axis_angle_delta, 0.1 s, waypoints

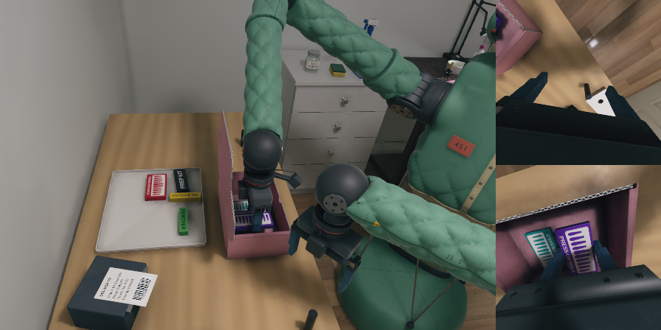R 730 -333 59, 0 0 -100, 62 78 0, 55. L 782 -122 118, 0 0 -100, 0 100 0, 110. Base. Camera 1224 34 702, -61 -50 -61, -67 73 8

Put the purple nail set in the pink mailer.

right position: 0.0 0.1 -4.1; rotation: -0.40 0.08 0.91 0.8; gripper: 5.3
left position: 0.0 0.0 0.0; rotation: -0.74 -0.67 -0.09 0.1
base: 0.0 0.0 0.0
